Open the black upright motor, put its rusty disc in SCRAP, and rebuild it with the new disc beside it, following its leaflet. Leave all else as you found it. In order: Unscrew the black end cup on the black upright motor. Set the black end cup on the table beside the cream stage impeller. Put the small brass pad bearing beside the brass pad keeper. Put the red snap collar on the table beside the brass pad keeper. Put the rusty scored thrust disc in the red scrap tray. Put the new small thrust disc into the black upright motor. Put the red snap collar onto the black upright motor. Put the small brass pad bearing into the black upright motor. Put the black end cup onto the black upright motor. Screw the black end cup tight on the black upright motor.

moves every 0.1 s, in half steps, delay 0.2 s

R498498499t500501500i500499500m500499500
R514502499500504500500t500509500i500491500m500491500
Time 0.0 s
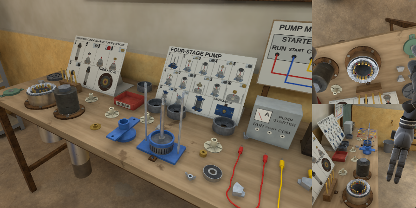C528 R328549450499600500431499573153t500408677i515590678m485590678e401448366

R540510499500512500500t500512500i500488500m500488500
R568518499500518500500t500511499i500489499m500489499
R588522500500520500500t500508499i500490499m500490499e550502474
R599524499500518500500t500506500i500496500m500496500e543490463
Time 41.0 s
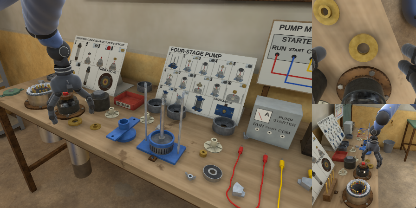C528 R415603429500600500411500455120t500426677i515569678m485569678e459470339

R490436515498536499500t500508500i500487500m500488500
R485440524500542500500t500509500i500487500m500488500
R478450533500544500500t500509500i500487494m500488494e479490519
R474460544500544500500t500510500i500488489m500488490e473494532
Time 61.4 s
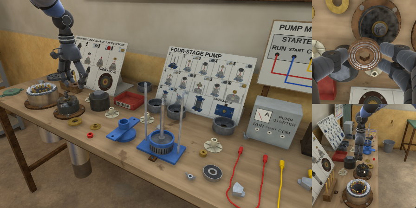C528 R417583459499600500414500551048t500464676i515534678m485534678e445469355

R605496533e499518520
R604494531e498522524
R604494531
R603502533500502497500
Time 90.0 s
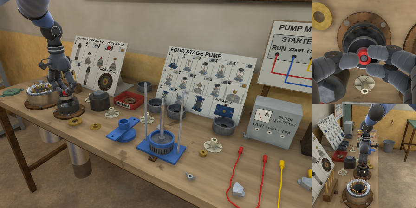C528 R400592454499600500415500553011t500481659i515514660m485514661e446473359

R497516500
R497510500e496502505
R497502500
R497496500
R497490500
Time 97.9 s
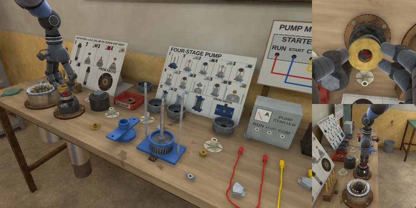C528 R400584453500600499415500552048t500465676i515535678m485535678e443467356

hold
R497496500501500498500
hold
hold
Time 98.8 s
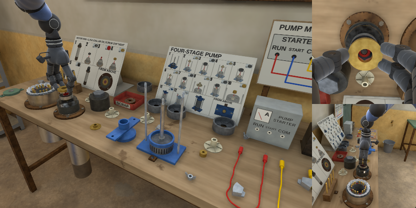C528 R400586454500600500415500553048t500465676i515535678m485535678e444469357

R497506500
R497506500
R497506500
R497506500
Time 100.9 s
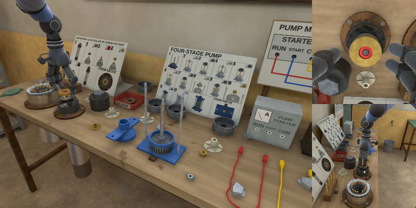C528 R401586454500600500415500552085t500446676i515553679m485553678e444469356

R568490528500412500500e463466501
R574496527500410500500e466474506
R575498528500410500500e470484511
R576506527500408500500e473492517
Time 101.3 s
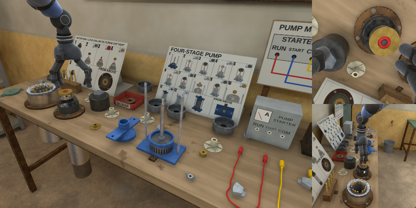C528 R414583459500600500400500490113t500432677i515567679m485567678e436460355

R572522526501404498500e475500524
R561534524501400498500e477504525
R537540515501400498500e476504526
R515534507501414498500e478502521
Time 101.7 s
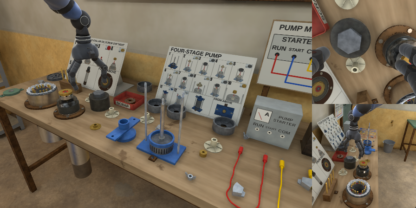C528 R429586465499600499429499429114t500431677i515568678m485567678e430458359

R502518501501452498500e488500511
hold
hold
hold
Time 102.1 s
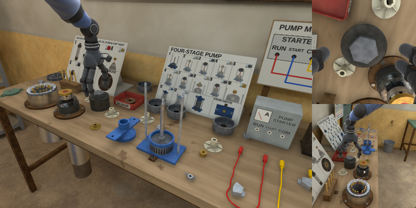C528 R433592467500600499470499405114t500431677i515568678m485567678e427458361

R497498500500500500500
Rt500503500i500499500m500498500
R497500500t500505500
R497502500t500502500e513516503
R497504500t500504500i500498500m500497500e522522502
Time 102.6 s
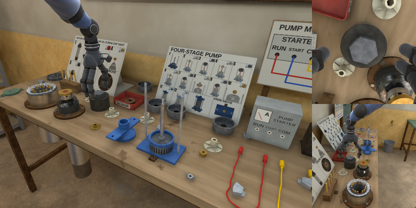C528 R433592467500600500471500404112t500433677i515567678m485566678e427458361

R497508500t500511501i500491501m500491501e523522504
R496510502t500499500i500499500m500499500e521522507
R496510499i500500499m500502500e519524508
R497508500e519524505
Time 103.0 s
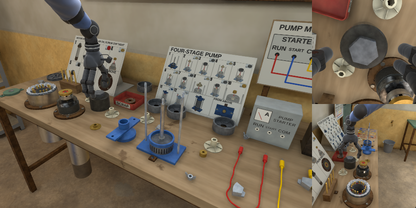C528 R433594467500600500471500404099t500441677i515563679m485561679e431461361

R497508500e519522505
R497510500e519524505
R497510500e519524505
R497510500e518524507
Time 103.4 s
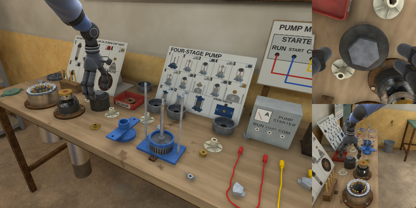C528 R433596467500600500470500404108t500434677i515564678m485564678e435465361

R497510500e518524507
R496510499e515522507
R497508500e508516506
R497508500
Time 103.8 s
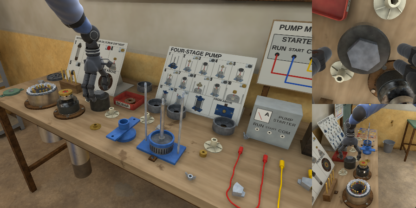C528 R433598467500600500470500404108t500434677i515564678m485564678e438468362

R497510500
R497510500
R498510499
R498510499
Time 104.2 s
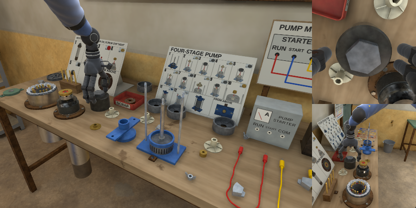C528 R433601467500600500470500404108t500434677i515564678m485564678e439470362

R497508500
R497508500
R497508500
R497506500
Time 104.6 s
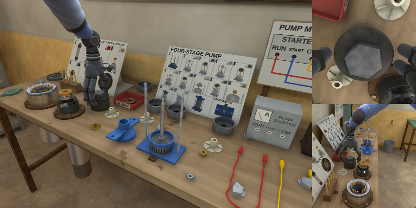C528 R433603467500600500470500404108t500434677i515564678m485564678e440471363

hold
hold
hold
R498496499500498500500t500508500i500492500m500494500
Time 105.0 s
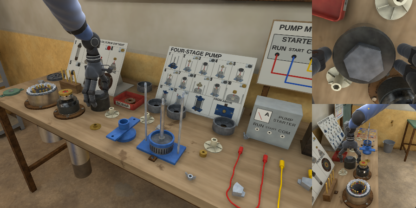C528 R433605467500600500470500404108t500434677i515564678m485564678e440472363

R500498497500496500500t500513500i500487500m500489500e510512500
Rt500512500i500487500m500489500e512514502
R498498499500498500500t500495500i500488500m500489500
R497498500t500499500i500496500m500498500
Rt500513500i500489500m500491500
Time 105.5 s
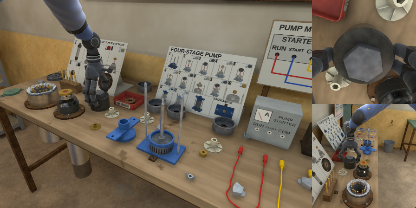C528 R433605467500600500472500404091t500442677i515554678m485555678e441473363

Rt500526498i500480498m500482498
Rt500528497i500477497m500479497
Rt500530496i500472496m500475496
R497496500t500530496m500474496
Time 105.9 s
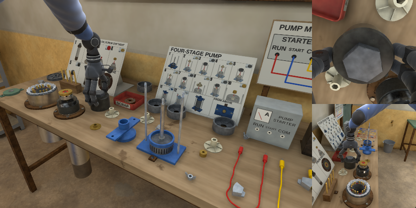C528 R433605466500600500473500404088t500442677i515553678m485553678e441473363

R497486500e504506501
R497472500m500475497e505502497
R497446500e498488490
R497424500501494498500e483468489
R494404501501458498500e463448488
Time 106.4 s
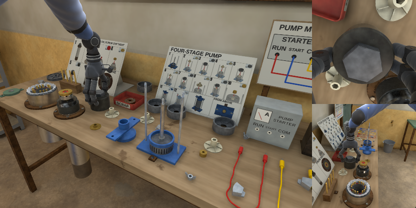C528 R433604466500600500473500404088t500442677i515552678m485552678e442473362

R490400500500418500500e443432487
R479404493499398502500e432426485
R466412488497394500500e429426483
R446430481500394500500e431432479
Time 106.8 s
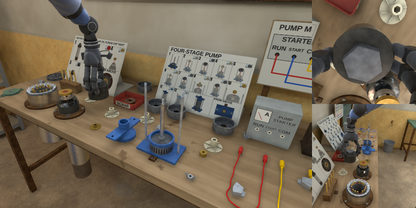C528 R433587466500600500502500400088t500442677i515552678m485552678e436462358

R428450474500394500500e433440478
R418470471500394500500e437448482
R413484470500396500500e439454486
R413498470499396502500e440462491
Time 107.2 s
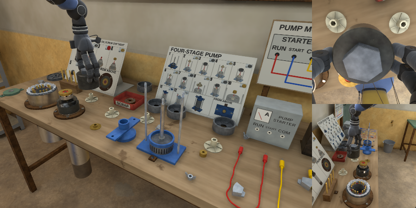C528 R420573462500600500578500437087t500442677i515552678m485552678e418444351

R418508471499396502500e441472496
R435520478499394502500e447482508
R457530486499402502500e459492515
R479534493499438502500e496510520
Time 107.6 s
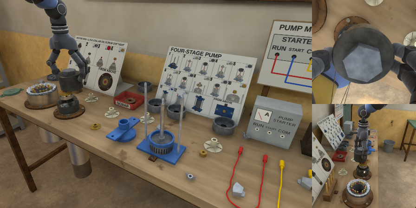C528 R403575455500600500600500509087t500442677i515552678m485552678e404437349

R493532499e532526518
R500524500502498501500e544528513
R500514497e534522510
R497502497
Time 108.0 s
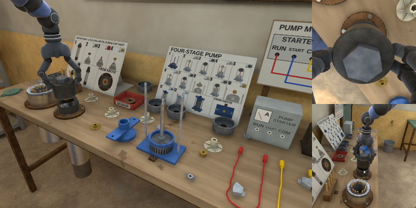C528 R400583454500600500589500545087t500442677i515552678m485552678e404438352

hold
hold
hold
hold
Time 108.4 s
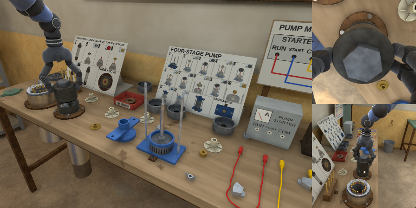C528 R400586454500600500589500545087t500442677i515552678m485552678e409441353

R500494500
R500496500
R497498500e514512509
R497502500e521518509
R497504500e525520510
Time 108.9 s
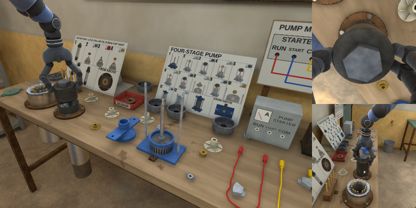C528 R400586454500600500590500545087t500442677i515552678m485552678e409441353

R498504499e524520509
R498502499e516514508
R497502497e507512511
R496504499e502510510
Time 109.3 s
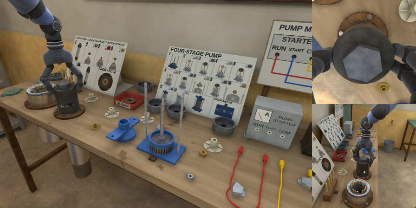C528 R400588454500600500590500544087t500442677i515552678m485552678e414444354

R497504500e501510511
Re501506508
hold
hold
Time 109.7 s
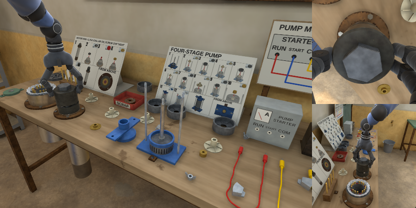C528 R400591454500600500590500544087t500442677i515552678m485552678e414445355

hold
R497494500500526500500
R497494500500556500500
R497494500500582500500
R497494500500598500500
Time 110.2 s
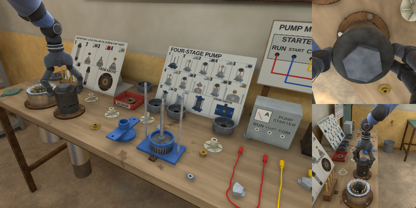C528 R400591454500600500594500533087t500442677i515552678m485552678e418447355

R497494500500608500500e543536507
R496496502501608498500
R496494502501608498500
R497494503500608500500
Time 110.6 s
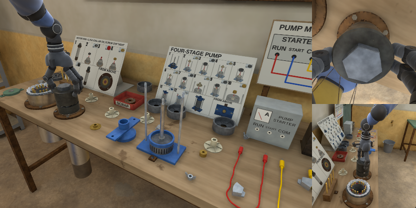C528 R400591454500600500593500464087t500442677i515552678m485552678e427453355

R497496503500608500500e537540512
R497494503501608498500
R497494503501608498500e534538512
R497496503500608500500
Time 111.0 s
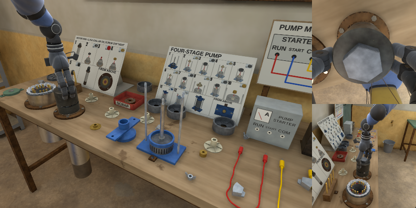C528 R400590454500600500542500409087t500442677i515552678m485552678e435460356

R497496503500608500500e531540510
R497494503501608498500
R497494503501606498500e525538510
R499496504501604498500
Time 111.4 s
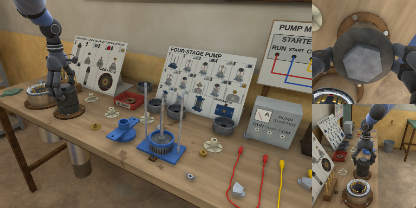C528 R400590454500600500466500406088t500442677i515552678m485552678e442468358

R499494504501604498500e524536509
R499494502501604498500
R499494502501604498500e521536509
R499494502501602498500e518534510
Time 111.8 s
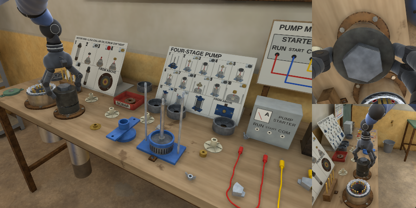C528 R400590454500600499411499455088t500442677i515552678m485552678e448476359

R499494502500602497500
R499494502500602497500e514530509
R499494502500604497500
R497494500501604496500e511528509
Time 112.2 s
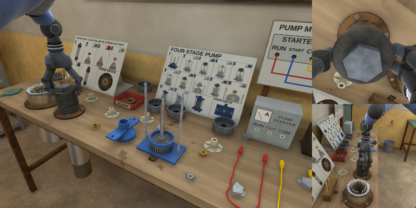C528 R400591454499600499404499526088t500442677i515552678m485552678e452483360

R497494500500602497500
R497494500500600497500e508526509
R498494499500596497500e495500506
R497494500500586497500e489486504
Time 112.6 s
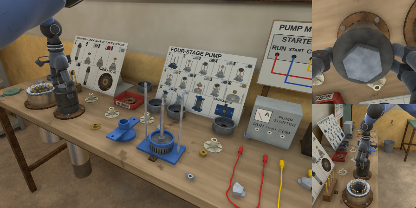C528 R400591454499600500447499585088t500442677i515552678m485552678e455489361

R496494499498556499500e491490505
hold
R496494499498504499500
hold
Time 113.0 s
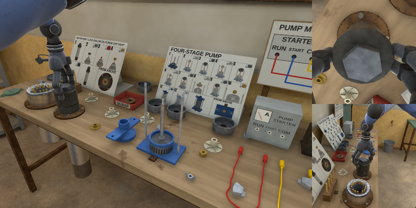C528 R400591454500600501494499600088t500442677i515552678m485552678e454487361

hold
R497492500500500500500
hold
hold
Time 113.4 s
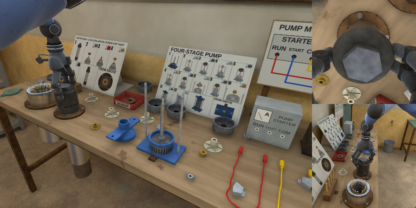C528 R400591454500600501496499600088t500442677i515552678m485552678e455487361

hold
hold
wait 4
R497498500498494499500t500516499i500486499m500488499e493494502
R496500499497488500500t500501500i500499500m500499500e487484503
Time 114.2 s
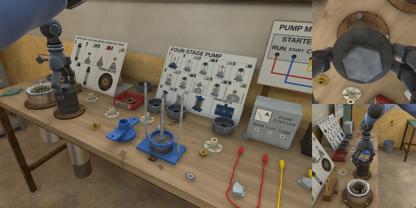C528 R400591454500600501496499600088t500442677i515552678m485552678e455487361

R496500499497486500500t500499500i500501500m500502500e484476500
R496500499498480499500t500498500i500502500m500503500e484476500
R498500499498450499500t500497500i500503500m500503500
R498498499499416502500t500493500i500509500m500508500e481472497
